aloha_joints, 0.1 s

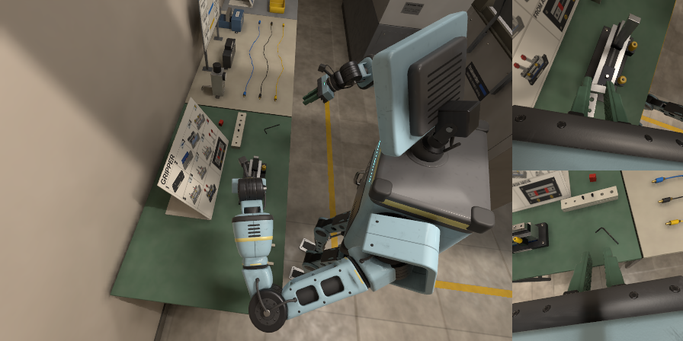R joints 30 84 -12 136 -109 63 31, 411 -328 236, 63 23 -74, 34 -94 -1, 18. L joints 70 47 -56 114 -103 73 -3, 467 136 178, 27 -50 -82, -88 -47 0, 20. Torso joints 507. Base. Camera 289 547 984, 18 -50 -85, -90 -43 6
[1.228, 0.823, -0.981, 1.998, -1.791, 1.274, -0.052, 0.18, 0.521, 1.459, -0.209, 2.377, -1.901, 1.096, 0.547, 0.17, 0.507, 0.000, 0.000, 0.000]

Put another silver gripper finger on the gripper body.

[1.276, 0.713, -1.000, 1.943, -1.764, 1.309, -0.103, 0.00, 0.518, 1.462, -0.208, 2.378, -1.901, 1.092, 0.548, 0.17, 0.507, 0.000, 0.000, 0.000]
